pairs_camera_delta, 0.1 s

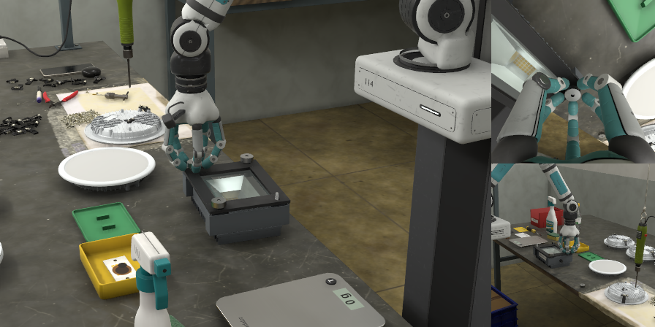R -102 -5 1611, 0 92 39, -24 -38 89, 32, tips 0 -24 146, 23 -7 146, 14 19 146, -14 19 146, -23 -8 146. Camera 716, 0 -92 -39

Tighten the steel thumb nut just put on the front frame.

position x=+0 y=+0 z=-1 rotation rx=+0.0 ry=-23.9 rz=-10.2 grip=+1 thumb thumb_x=+0 thumb_y=-1 thumb_z=+1 index index_x=+1 index_y=-1 index_z=+1 middle middle_x=+1 middle_y=+1 middle_z=+1 ring ring_x=+0 ring_y=+1 ring_z=+0 little little_x=+0 little_y=+0 little_z=+1
